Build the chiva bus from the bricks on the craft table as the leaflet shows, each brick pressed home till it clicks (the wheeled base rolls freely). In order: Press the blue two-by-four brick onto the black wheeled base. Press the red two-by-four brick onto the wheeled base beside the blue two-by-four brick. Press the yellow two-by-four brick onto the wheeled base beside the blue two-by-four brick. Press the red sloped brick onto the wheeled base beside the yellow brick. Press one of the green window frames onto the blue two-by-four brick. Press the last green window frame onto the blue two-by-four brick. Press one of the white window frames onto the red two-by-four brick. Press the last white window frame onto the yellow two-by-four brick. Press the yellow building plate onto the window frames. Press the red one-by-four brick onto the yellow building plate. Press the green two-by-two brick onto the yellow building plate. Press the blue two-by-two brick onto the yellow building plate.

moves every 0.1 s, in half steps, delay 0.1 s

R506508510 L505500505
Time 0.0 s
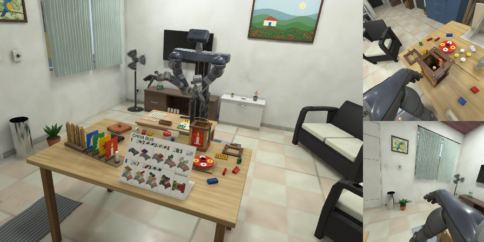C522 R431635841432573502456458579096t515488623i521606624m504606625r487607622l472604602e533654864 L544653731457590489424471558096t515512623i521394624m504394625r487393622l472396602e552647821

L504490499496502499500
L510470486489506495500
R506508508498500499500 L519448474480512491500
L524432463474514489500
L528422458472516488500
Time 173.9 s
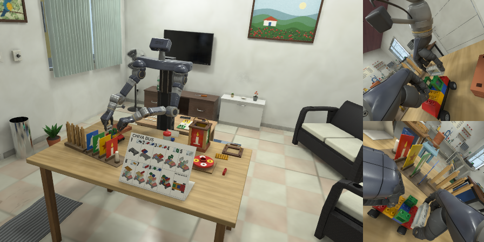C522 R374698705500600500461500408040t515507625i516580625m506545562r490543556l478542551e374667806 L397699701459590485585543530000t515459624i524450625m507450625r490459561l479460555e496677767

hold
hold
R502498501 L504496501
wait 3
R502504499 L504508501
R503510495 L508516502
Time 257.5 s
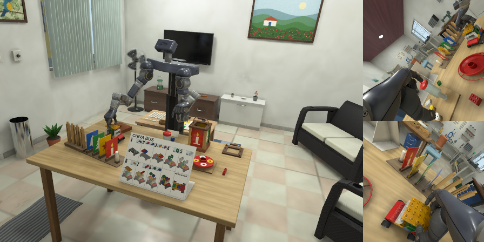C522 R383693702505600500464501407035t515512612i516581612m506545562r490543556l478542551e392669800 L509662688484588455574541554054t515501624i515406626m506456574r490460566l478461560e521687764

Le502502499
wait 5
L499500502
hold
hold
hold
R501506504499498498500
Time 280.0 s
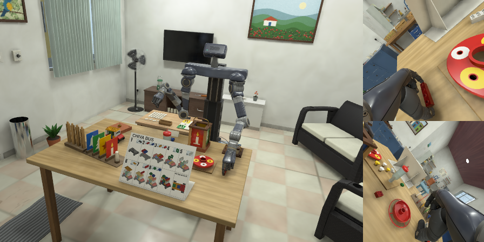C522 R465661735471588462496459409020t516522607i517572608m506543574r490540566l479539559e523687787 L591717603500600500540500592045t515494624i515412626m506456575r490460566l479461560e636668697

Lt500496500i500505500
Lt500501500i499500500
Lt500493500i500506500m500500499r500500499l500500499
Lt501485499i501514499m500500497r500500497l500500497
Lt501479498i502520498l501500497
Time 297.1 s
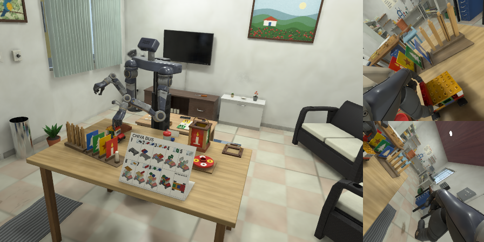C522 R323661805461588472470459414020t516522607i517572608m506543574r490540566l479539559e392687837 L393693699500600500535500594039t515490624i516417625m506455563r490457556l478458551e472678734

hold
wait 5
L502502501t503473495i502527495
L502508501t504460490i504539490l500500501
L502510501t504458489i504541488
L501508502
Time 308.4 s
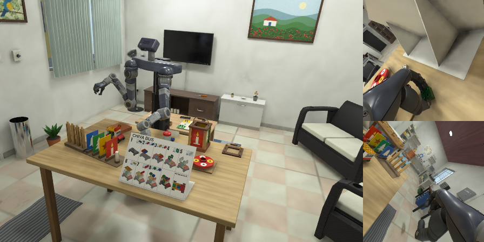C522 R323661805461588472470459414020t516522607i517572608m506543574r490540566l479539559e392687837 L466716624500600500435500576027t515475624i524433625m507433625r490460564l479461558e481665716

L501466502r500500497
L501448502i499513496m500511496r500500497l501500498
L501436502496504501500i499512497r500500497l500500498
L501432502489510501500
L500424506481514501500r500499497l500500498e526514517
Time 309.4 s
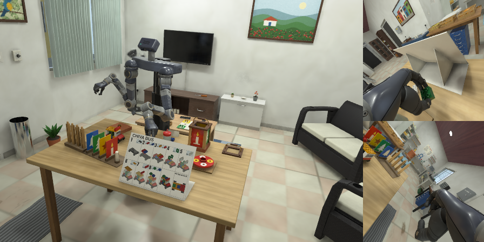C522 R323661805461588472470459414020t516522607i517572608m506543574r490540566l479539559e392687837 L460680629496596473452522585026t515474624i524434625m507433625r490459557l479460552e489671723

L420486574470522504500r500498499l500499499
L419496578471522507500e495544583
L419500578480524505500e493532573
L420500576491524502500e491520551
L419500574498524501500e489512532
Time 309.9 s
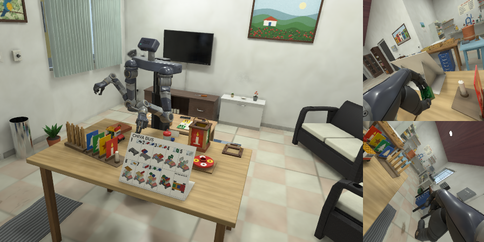C522 R323661805461588472470459414020t516522607i517572608m506543574r490540566l479539559e392687837 L439676649484587453470541586026t515474624i524434625m507433625r490457556l478459551e487682743

L421500572500522500500
L421500572502522499500
L419500572506524500500
L419500572512524495500
L419498572520524489500e478480441
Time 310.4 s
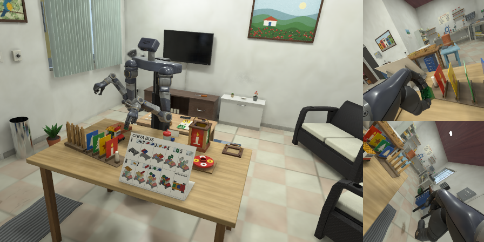C522 R323661805461588472470459414020t516522607i517572608m506543574r490540566l479539559e392687837 L416676669475588460490538592026t515474624i524434625m507433625r490457556l478459551e484684749

L418496569524524486500e467470421
L418498567525524482500
L418498569524524481500
L415496571522524481500
L417502571520522478500
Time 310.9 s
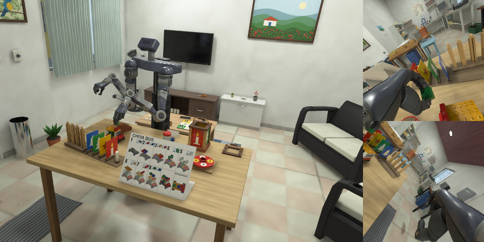C522 R323661805461588472470459414020t516522607i517572608m506543574r490540566l479539559e393687837 L393676690484598485516518597026t515474624i524434625m507433625r490457556l478459551e472677731

L420514570518522478500e425460470
L434530555515520481500
L460546535509514488500
L483546516506508493500
L497530505
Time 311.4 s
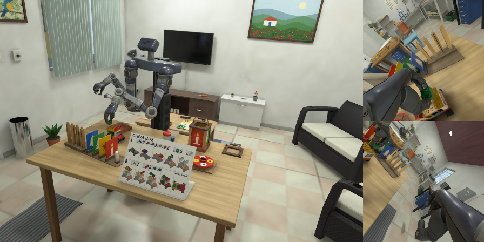C522 R322662805461588472469459414020t516522607i517572608m506543574r490540566l479539559e392687837 L376685705500600499534500594026t515474624i524434625m507433625r490457556l478459551e456669726

L502514501
hold
hold
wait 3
L504498499
hold
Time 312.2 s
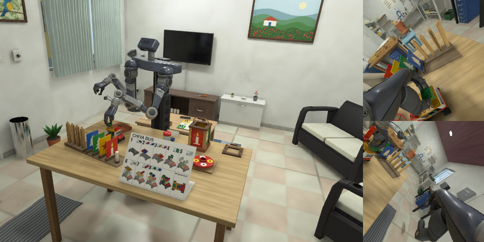C522 R323662805461588472470459414020t516522607i517572608m506543574r490540566l479539559e392687837 L376687705500600500534500594026t515474624i524434625m507433625r490457556l478459551e456670727

hold
L502500501
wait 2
L504506501500498500500
L504512499
L504514501499498502500
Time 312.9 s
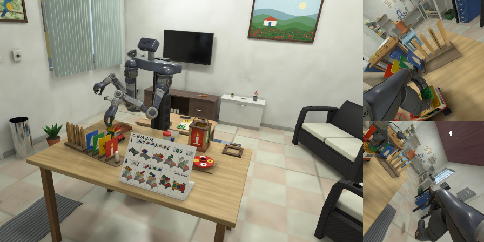C522 R323662805461588472470459414020t516522607i517572608m506543574r490540566l479539559e392687837 L376689704500600500534500594026t515474624i524434625m507433625r490457556l478459551e457670727

L502510501
L502504501
hold
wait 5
L502502501
L501504502
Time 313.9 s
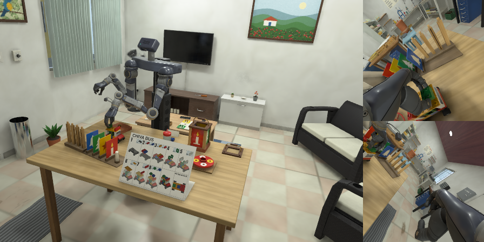C522 R323662805461588472470459414020t516522607i517572608m506543574r490540566l479539559e392687837 L377690704500600500533500594026t515474624i524434625m507433625r490457556l478459551e458671728

hold
L503502503
L502502501
L501502498
L502502501
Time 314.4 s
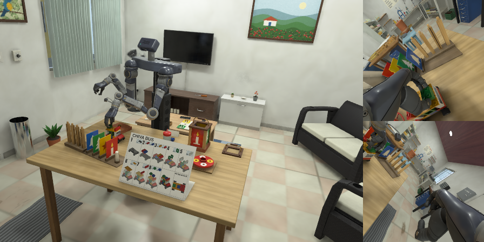C522 R323661805461588472470459414020t516522607i517572608m506543574r490540566l479539559e392687837 L377691705500600500533500594026t515474624i524434625m507433625r490457556l478459551e458672729

hold
L502502501
L501502498
hold
L502504501
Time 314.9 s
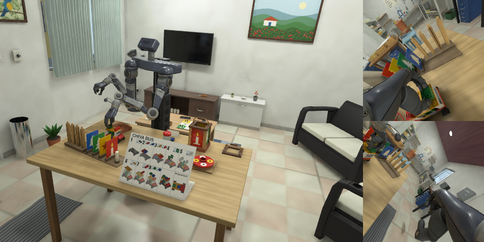C522 R323661805461588472470459414020t516522607i517572608m506543574r490540566l479539559e392687837 L376692704500600500533500594026t515475624i524434625m507433625r490457556l478459551e458672729

hold
hold
L502508501t503467487i498517494m499515494l500499500
L502514501t504461483i497521492m499518492
L504518501t505460482m499519492
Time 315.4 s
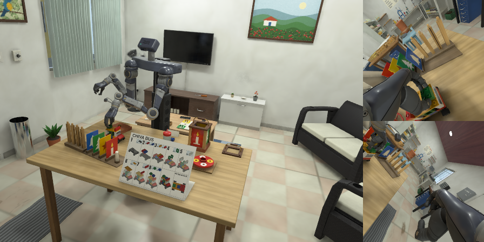C522 R323661805461588472470459414020t516522607i517572608m506543574r490540566l479539559e392687837 L376692705499600500533500594026t515474624i524434625m506433625r490457556l478459551e458672729

L504520501
L502522501502500499500i498521492
L502526499
L504526499
hold
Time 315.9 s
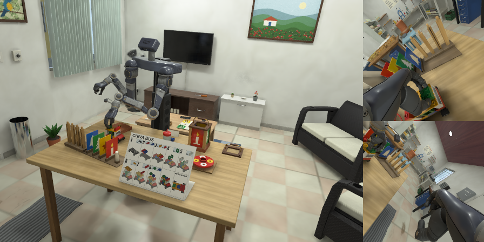C522 R323661805461588472470459414020t516522607i517572608m506543574r490540566l479539559e393687837 L376693705499600500533501594025t515474624i523435625m507434624r490457556l478458551e458672729

hold
L504528501
L504530501
L504532501
hold
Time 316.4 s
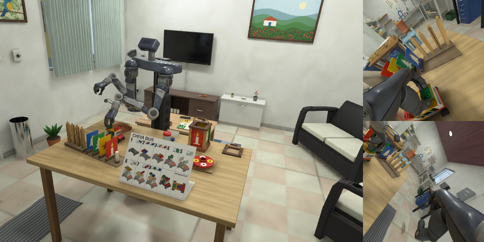C522 R323661805461588472470459414020t516522607i517572608m506543574r490540566l479539559e393687837 L376693704498600500533501594025t515475624i523435625m507434624r490457556l478458551e458672730

hold
hold
L504516501t502478493i499510497m499509497
L506504502t500499500i500500501m500501500
L504504501t500501500i500499500m500499500
L503504503t500502500i500497500m500497500
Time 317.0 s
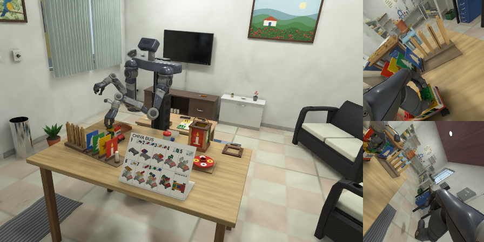C522 R323662805461588472469459414020t516522607i517572608m506543574r490540566l479539559e392687837 L376693704499600500533500594027t515476624i524435625m506434624r490457556l478458551e458672729

Lt500503500i500496500m500496500e502496494
Lt500507499i500491500m500491500r500501502l500501501
L502494501t500508500i500489500m500488501r500503503l500500503
L502490501i500492500m500493501r500501505l500501503
L502478501t500502500r500501503l501502506
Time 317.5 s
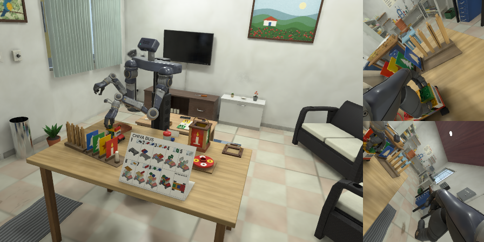C522 R323661805461588472470459414020t516522607i517572608m506543574r490540566l479539559e392687837 L377693704500600501533499594043t515483624i524425625m507425624r490458558l478459552e458672729

L501468502r500500502
L501462502r500500502l500500503
L502464501r500500502l500500502
L502478501r500500502
L502492501r500500502
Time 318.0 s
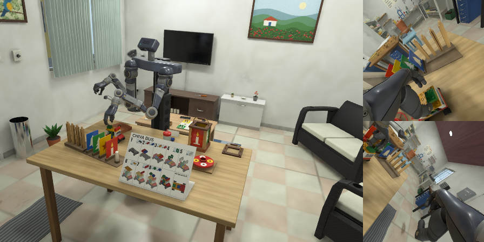C522 R323661805461588472470459414020t516522607i517572608m506543574r490540566l479539559e392687837 L376685705500600501533499594048t515485624i524422625m507422625r490459562l478460558e456669726

Lr500500502l501500501
Lr500500502
Lr500500502
hold
Lr500501501
L502502501
hold
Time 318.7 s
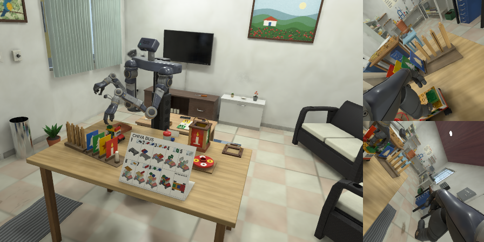C522 R323661805461588472470459414020t516522607i517572608m506543574r490540566l479539559e392687837 L376684705500600501533499594048t515485624i524422625m507422625r490460566l479461560e455669726

hold
hold
L502460501
L501426502
L501444502
hold
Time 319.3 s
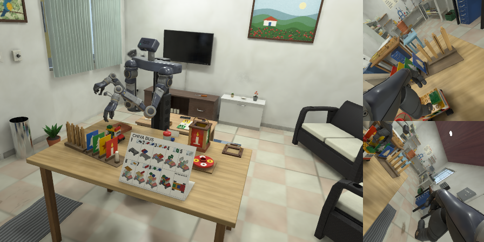C522 R323661805461588472470459414020t516522607i517572608m506543574r490540566l479539559e392687837 L376677705500600501533499594048t515485624i524422625m507422625r490460566l479461560e452666724

hold
hold
B498497504
B491488516
B483475533
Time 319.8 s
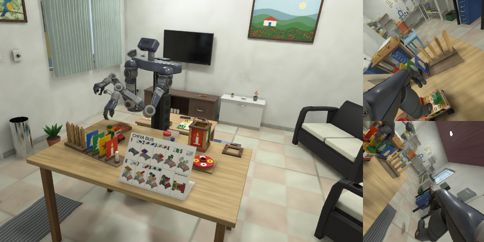C522 R322661804461588472470459414020t516522607i517572608m506543574r490540566l479539559e392687838 L377675704500600501532499595048t515485624i524422625m507422625r490460566l479461560e452665724

B476464547
B471456556
B470454559
B471456557
B476463548
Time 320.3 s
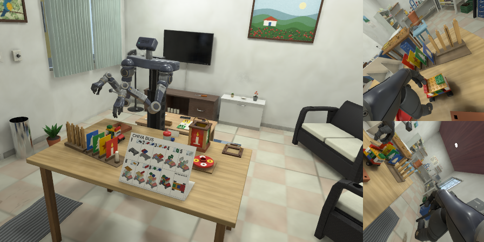C522 R318661805467588465488459410020t516522607i517572608m506543574r490540566l479539559e381687849 L391674718500600500513500599048t515485624i524422625m507422625r490460566l479461560e460665748

B482473536
B491485520
hold
hold
hold
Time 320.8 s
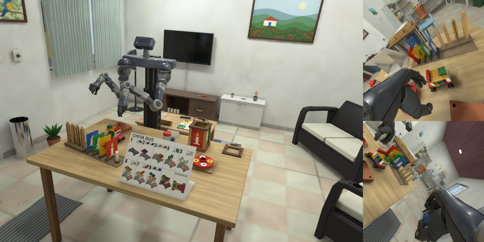C522 R315662804471588462496459409020t516522607i517572608m506543574r490540566l479539559e372687855 L396674724500600500504500600048t515485624i524422625m507422625r490460566l479461560e462665764

hold
hold
hold
hold
hold
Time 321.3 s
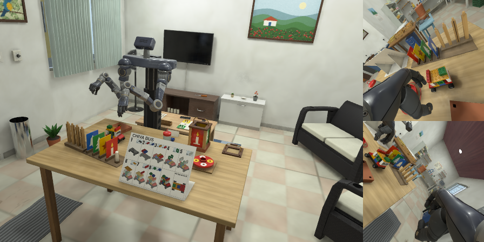C522 R315662804471588462496459409020t516522607i517572608m506543574r490540566l479539559e373687855 L396674724500600501504500600048t515485624i524422625m507422625r490460566l479461560e462665763

hold
hold
L529502501493502504500t500503500i500497500m500497500
L560508499485504510500
L587514498476506514500
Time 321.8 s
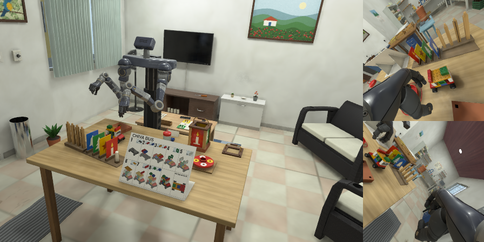C522 R315662803471588462496459409020t516522607i517572608m506543574r490540566l479539559e372687855 L400675723497600497505503600050t515486624i524420625m507421625r490460566l479461560e465667765

L602516498471508515500
L604514498470508513500
L598514499469506508500
L587514498470504504500
L579512498472504503500
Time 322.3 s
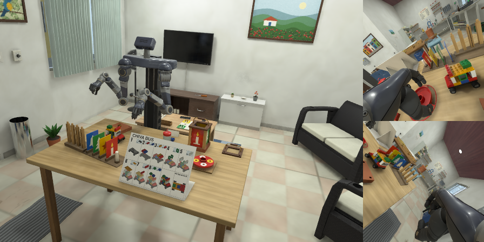C522 R316661803471588462496459409020t516522607i517572608m506543574r490540566l479539559e372687855 L426679721484594471510531595054t515488624i524419625m507419625r490460566l479461560e484685797

L582512497473504499500
L592514495479502492500
L600516495485502488500
L603518494491504485500
L603516492498504483500
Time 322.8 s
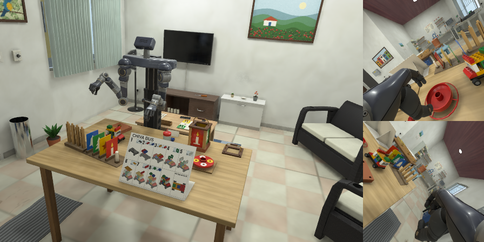C522 R315662804471588462496459409020t516522607i517572608m506543574r490540566l479539559e372687855 L450683718487588454515548587054t515488624i524419625m507419625r490460566l479461560e468685832

L601514492505504481500
L600514489513504483500
L598514489522504485500
L598514489530506487500
L601518487534506490500
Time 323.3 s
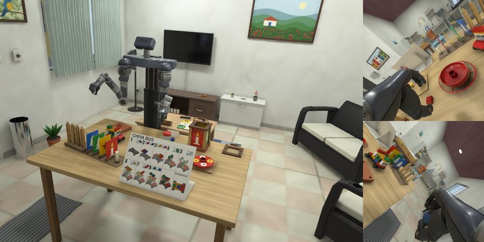C522 R315662803471588462496459409020t516522607i517572608m506543574r490540566l479539559e372687855 L478687715499594465525534591054t515488624i524419625m507419625r490460566l479461560e472687823

L596528488535506495500
L583550491533508498500
L562566492531508502500
L535566495524504502500
L513556499514502502500
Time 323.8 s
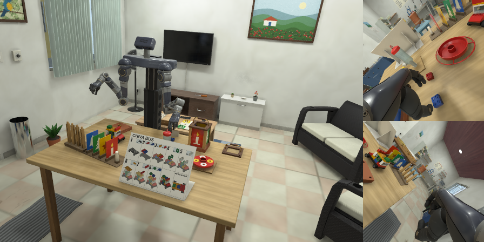C522 R316661803471588462496459409020t516522607i517572608m506543574r490540566l479539559e372687855 L500700713500600495533504594054t515488624i524419625m507419625r490460566l479461560e488685803

L502536501506502500500
L498518501
L498506501
hold
hold
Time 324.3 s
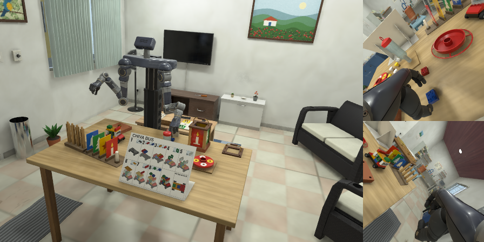C522 R315661803471588462496459409020t516522607i517572608m506543574r490540566l479539559e372687855 L501708713500600500534500594054t515488624i524419625m507419625r490460566l479461560e488685803

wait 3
L499496502
hold
hold
L499512502t500498500i500502500m500501500
L497526503t501495500
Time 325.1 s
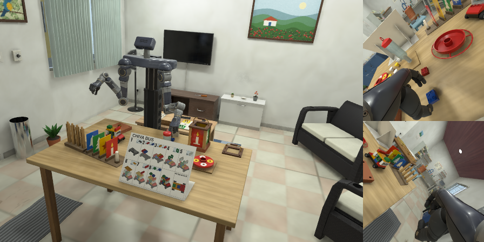C522 R315661803471588462496459409020t516522607i517572608m506543574r490540566l479539559e372687855 L500707713500600500534500594054t515488624i524419625m507419625r490460566l479461560e488685803

L499532504t501491500i500504500m500503500r500499498l500500498
L499530502t500497500i500501500m500501500r500499500l500501500
L499526502t500502500
L499520502i500499500r500500501l500500501
hold
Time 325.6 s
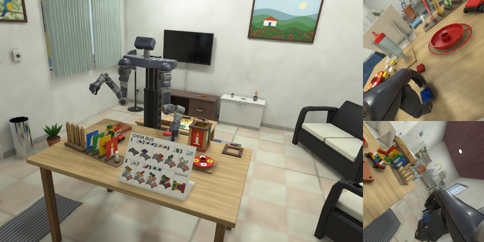C522 R315661803471588462496459409020t516522607i517572608m506543574r490540566l479539559e372687855 L500716713500600500534500594047t515483624i524421625m507421625r490459566l479461559e486686805

L501502502
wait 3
Lt500495500i500505500m500504500
hold
Li500505500m500504500
Lt500496500i500504500m500504500
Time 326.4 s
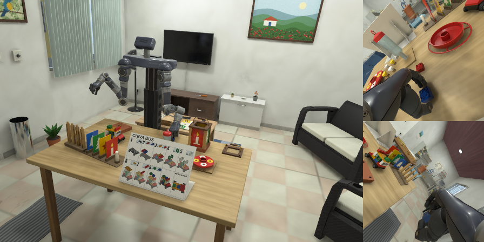C522 R315661803471588462496459409020t516522607i517572608m506543574r490540566l479539559e372687855 L500717713500600500534500594043t515482624i524425625m507424625r490459566l478461560e486686805

Li500504500m500504500
Li500504500m500504500
Lt500497500i500504500m500504500
Li500504500m500504500
Lt500497500i500504500m500504500
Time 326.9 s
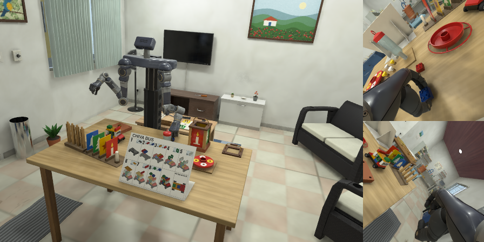C522 R315661803471588462496459409020t516522607i517572608m506543574r490540566l479539559e372687855 L500717713500600500534500594033t515478624i524431625m506429625r490459566l478461560e486686805

Lt500497500i500504500m500504500
Lt500501500i500499500m500504500
Lt500496499i500502499m500501499
Lt501487497i499506498m500504498r500500498l501500498
Lt502477494i499510497m499508496r500500497
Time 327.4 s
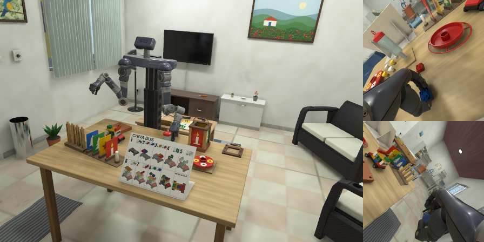C522 R315661803471588462496459409020t516522607i517572608m506543574r490540566l479539559e372687855 L500716713500600500534500594029t515477624i524433625m507433625r490459566l478461560e486686805

L499494502t502478494i498510498m499509497l501500497
L499482502i498511497m499510496r500500497
L500464500m500510497r500500497l501500497
L500448500i499512497
L485448500t501479494r500500497l500500498
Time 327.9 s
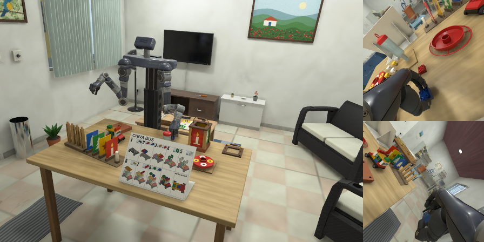C522 R315661803471588462496459409020t516522607i517572608m506543574r490540566l479539559e372687855 L500711713500600500534500594026t516475624i523434625m506433625r491460561l479461555e487686805

L461464498i499511497l500500498
L434476493
L412476489r499499497l500499498
L400472488
L397470490e502498486
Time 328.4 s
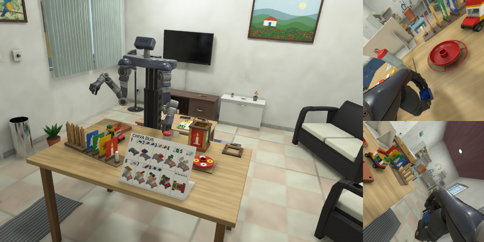C522 R315661803471588462496459409020t516522607i517572608m506543574r490540566l479539559e372687855 L484702711500600500534500594026t515475624i524434625m506433625r490459558l479460553e486685802

L397468490499500502500e506494479
L399470490r500499499l500499499
L397470490
L398470488
L398470488
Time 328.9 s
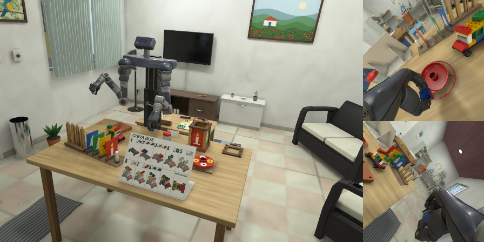C522 R315661803471588462496459409020t516522607i517572608m506543574r490540566l479539559e373687855 L455694708500600500534500594026t515475624i524434625m506433625r490458556l478459551e486684795

L397470490
L399470490
L399470490
L399470490
L400470488
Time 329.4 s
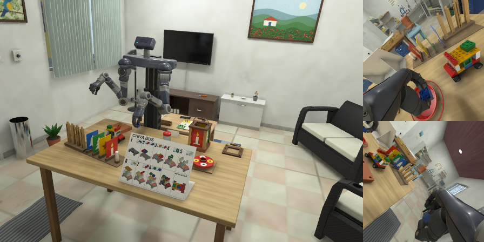C522 R315661803471588462496459409020t516522607i517572608m506543574r490540566l479539559e373687855 L427686705500600500533500594026t515475624i524434625m506433625r490458556l478459551e481678779

L398468488
L397468490e451456444
L399474490
L399482490
L413498492
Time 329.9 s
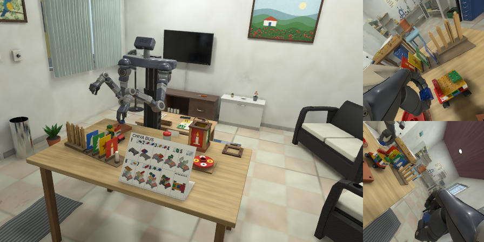C522 R315662803471588462496459409020t516522607i517572608m506543574r490540566l479539559e372687855 L398679701501600500533499594026t515475624i524434625m506433625r490458556l478459551e467666764

L443524495
L472534497
L492526498
L502514501
hold
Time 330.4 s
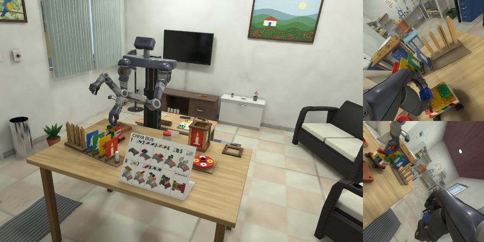C522 R315661803471588462496459409020t516522607i517572608m506543574r490540566l479539559e372687855 L386684700500600500533500594026t515475624i524434625m506433625r490458556l478459551e458662762

hold
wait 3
L504498501
hold
hold
L503500503
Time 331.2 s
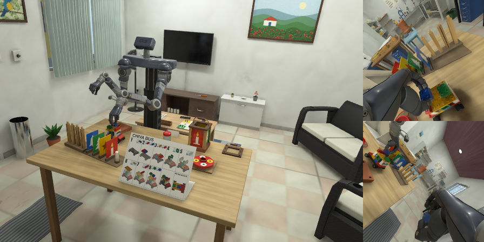C522 R315662803471588462496459409020t516522607i517572608m506543574r490540566l479539559e372687855 L387685700500600500533500594026t515475624i524434625m506433625r490458556l478459551e458663762

hold
hold
L501506502500498500500
L498516506500496500500
L498520506
